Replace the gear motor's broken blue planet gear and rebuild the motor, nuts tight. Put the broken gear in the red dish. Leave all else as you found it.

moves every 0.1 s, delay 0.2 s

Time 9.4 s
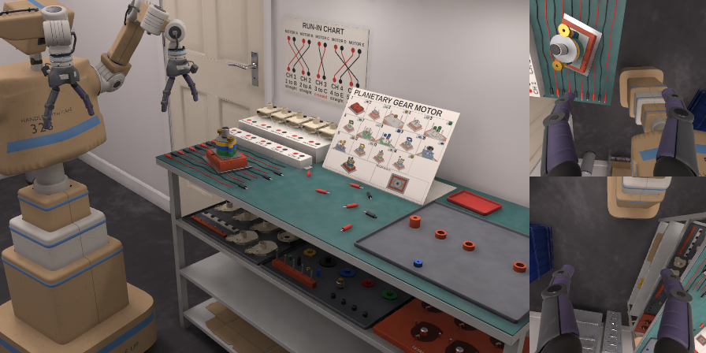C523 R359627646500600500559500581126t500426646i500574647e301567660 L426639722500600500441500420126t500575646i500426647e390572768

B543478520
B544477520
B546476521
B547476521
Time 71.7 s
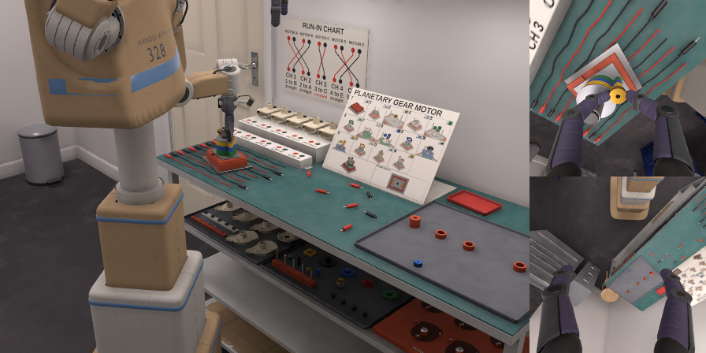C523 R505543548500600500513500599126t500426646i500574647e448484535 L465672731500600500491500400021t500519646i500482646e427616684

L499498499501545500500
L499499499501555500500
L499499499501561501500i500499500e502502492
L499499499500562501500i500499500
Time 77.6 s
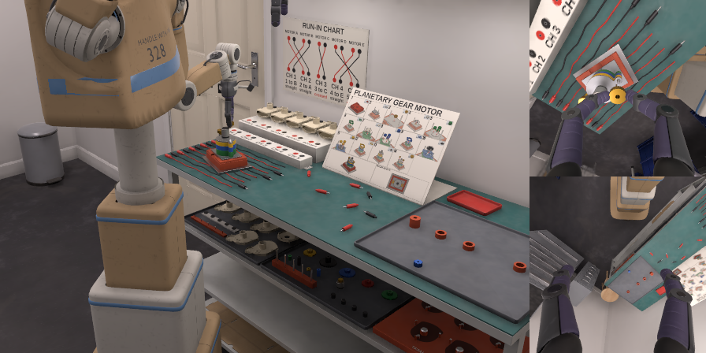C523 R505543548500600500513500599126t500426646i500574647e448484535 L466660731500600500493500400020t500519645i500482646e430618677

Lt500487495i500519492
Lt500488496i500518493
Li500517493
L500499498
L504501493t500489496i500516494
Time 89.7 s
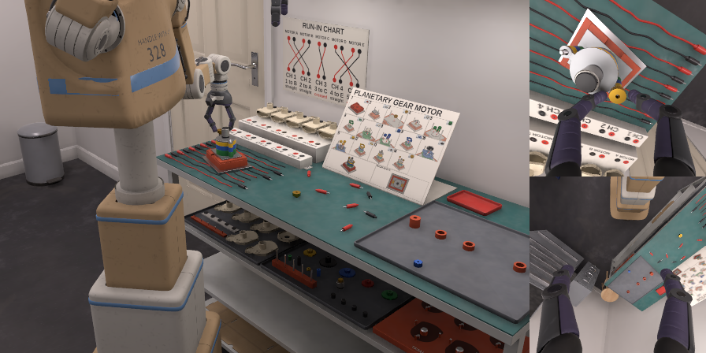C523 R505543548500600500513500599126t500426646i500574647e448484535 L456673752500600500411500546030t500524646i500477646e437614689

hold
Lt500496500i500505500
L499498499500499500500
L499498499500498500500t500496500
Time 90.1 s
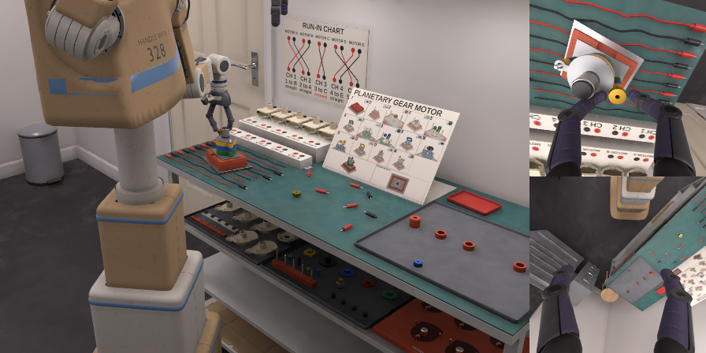C523 R505543548500600500513500599126t500426646i500574647e448484535 L456673751500600500418500558030t500523646i500477646e437614689

Lt500494498i500510497
L499499499500496500500t500484494i500523490
L499499499500485500500t500478490i500532484
L498498499500471499500t500481491i500528486
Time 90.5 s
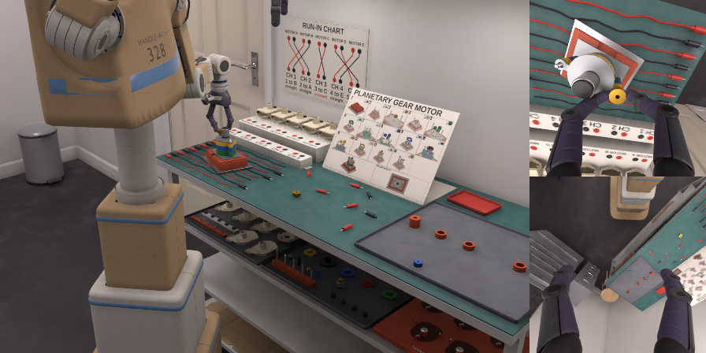C523 R505543548500600500513500599126t500426646i500574647e448484535 L456673751500600500417500556021t500519646i500481646e437614689

L498498499500455499500t500481492i500527487
L499498499500445500500t500483493i500526488
L499498499500440500500i500525489
L499498499501439500500t500484494
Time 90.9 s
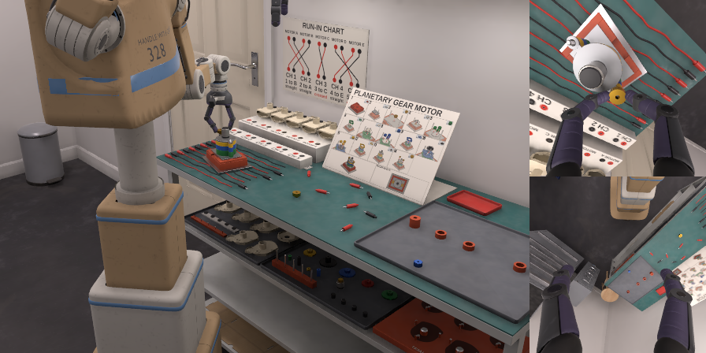C523 R505543548500600500513500599126t500426646i500574647e448484535 L456673751500600500402500520019t500518645i500482646e436615688

L499498499501438500500i500524490
L499498499500439500500
L498498499500439500500
L498498499500444500500t500485494i500522490
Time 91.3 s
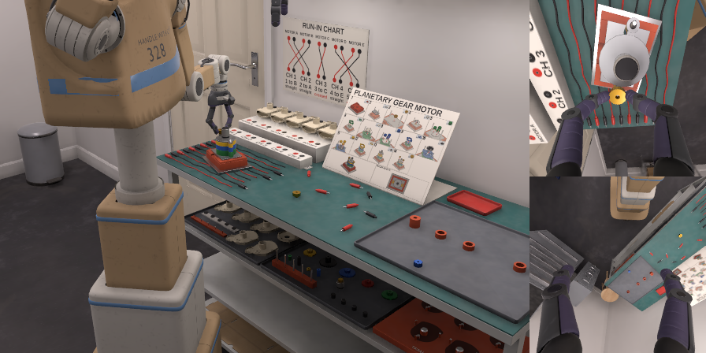C523 R505543548500600500513500599126t500426646i500574647e448484535 L456673751500600500430500428020t500518645i500482646e435615687

L499498499500463500500t500486495i500521491
L499498499500485500500t500487495i500520492
hold
Lt500488495
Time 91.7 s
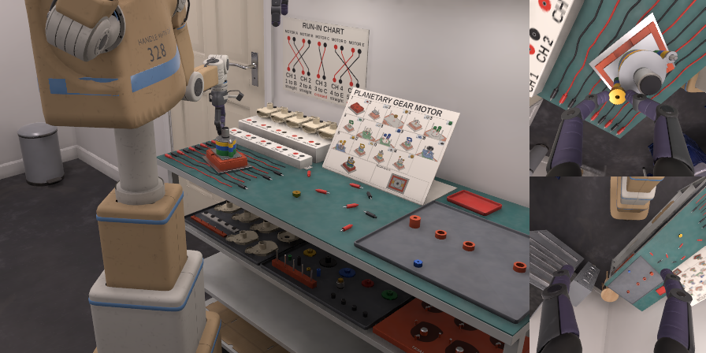C523 R505543548500600500513500599126t500426646i500574647e448484535 L456673751500600499488499401020t500518645i500482646e435615687

Lt500491497i500515495
Lt500497499i500505499
L498498499501503500500t500501500i500499500
L498499499501515500500t500503500i500497500
L499499499500530500500t500503500
L499498499499546500500
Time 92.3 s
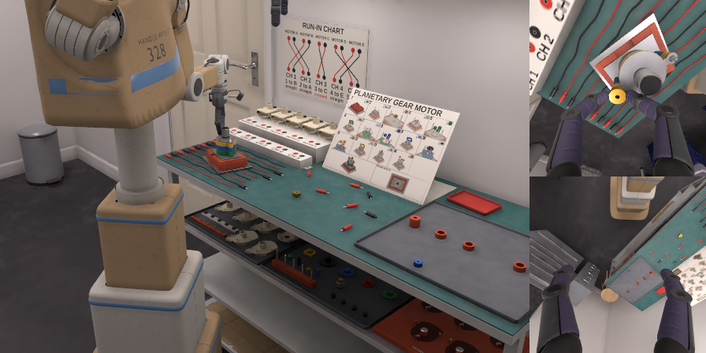C523 R505543548500600500513500599126t500426646i500574647e448484535 L456673751500600500487500401022t500519646i500480647e435615687

L499498500500556500500
L499498500500560500500i500499500
L499498499500562500500t500501500
L499498499500562500500i500499500
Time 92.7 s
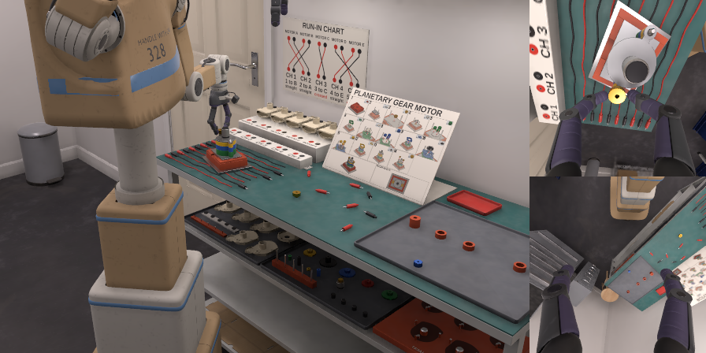C523 R505543548500600500513500599126t500426646i500574647e448484535 L455673752500600500433500426027t500522646i500478647e435615687

L499499499499561500500t500501500i500499500
L499499499499561500500
L499498500500557500500
L499498499500536500500
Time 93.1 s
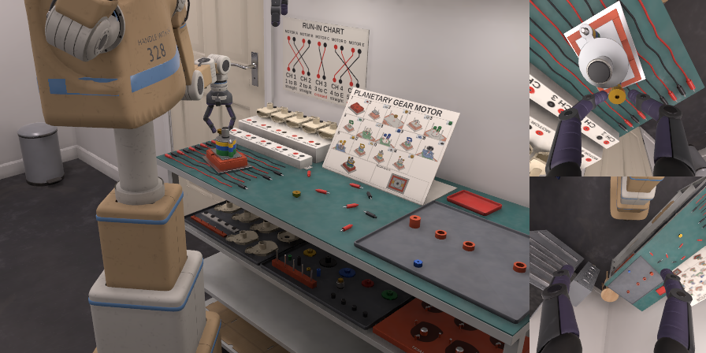C523 R505543548500600500513500599126t500426646i500574647e448484535 L456673751499600500400499506029t500523646i500477647e436615688

L499498499500513500500
L499498499500502499500
hold
hold
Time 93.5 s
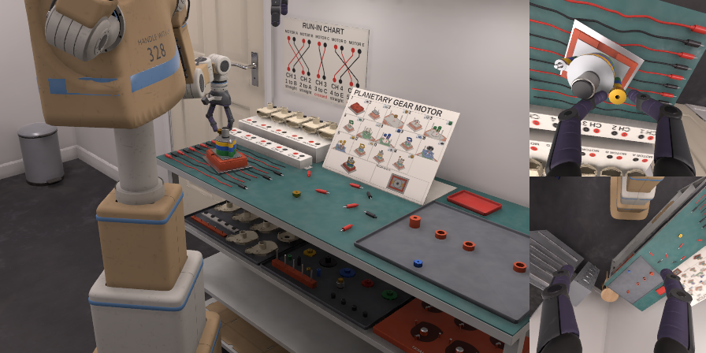C523 R505543548500600500513500599126t500426646i500574647e448484535 L456673751500600500418500557030t500523646i500477647e437614689

L499498499500499500500t500496500i500505500
hold
L499498499500498500500t500498500i500501500
L499498499500496500500t500493498i500511496
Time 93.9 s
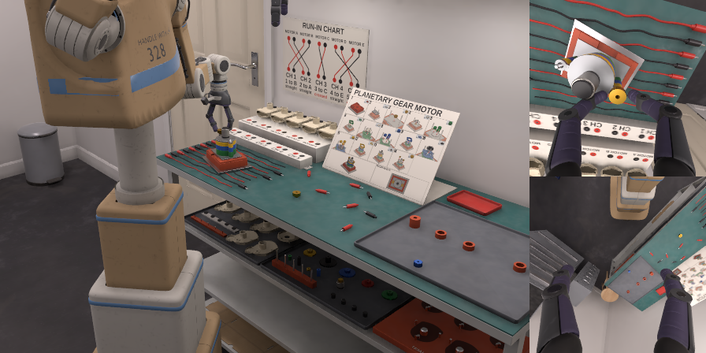C523 R505543548500600500513500599126t500426646i500574647e448484535 L456673751500600500418500557028t500523646i500478647e437614689

L499498499500485500500t500484493i500525489
L499498499500471500500t500477490i500533483
L499498499500456500500t500479491i500530485
L499498499500445500500i500529486
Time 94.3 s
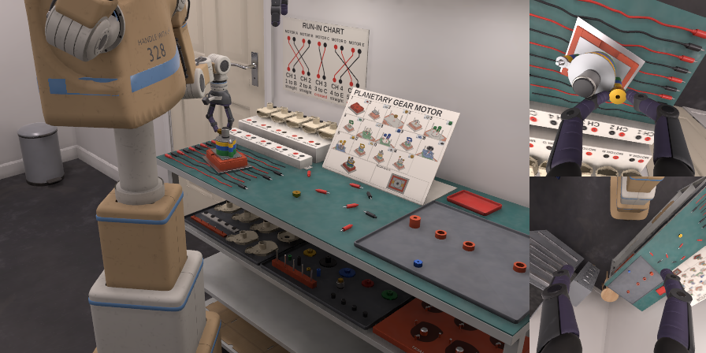C523 R505543548500600500513500599126t500426646i500574647e448484535 L456673751500600500413500549021t500519645i500482646e437614689

L498498499501439500500t500482492i500527487
L499497499501437500500t500483493i500526489
L499498499500439500500i500525489
L498498499500440500500t500484494i500524490
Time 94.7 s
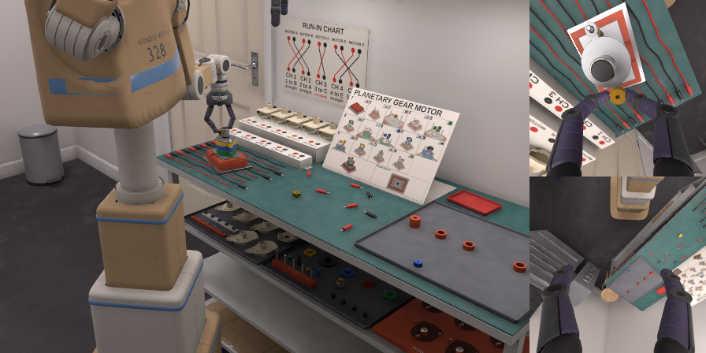C523 R505543548500600500513500599126t500426646i500574647e448484535 L456673751500600500403500477020t500518645i500482646e436615687

L498498499500438500500t500485494i500523490
L499498499501442500500
L499498499501464500500t500486495i500522491
Li500521491
